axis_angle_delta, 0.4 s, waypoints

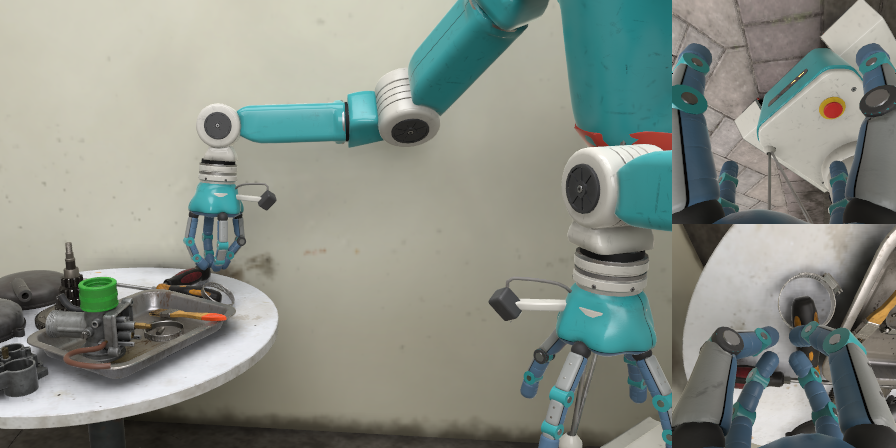R 320 -690 63, 14 6 -99, 97 -22 12, 17, tips 0 -15 123, 15 0 123, 0 15 123, -15 0 123. L 288 -40 67, 0 1 -100, 0 -100 -1, 126, tips 0 73 123, 73 0 123, 0 -73 123, -73 0 123. Camera 831 261 396, -60 -76 -25, -78 62 0

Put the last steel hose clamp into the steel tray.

right position: 0.5 0.0 -3.0; rotation: -0.20 -0.22 0.96 1.6; gripper: 1.7; thumb: 0.0 0.1 -0.1; index: 0.0 0.0 0.0; middle: 0.0 0.0 0.0; ring: 0.0 0.0 0.0
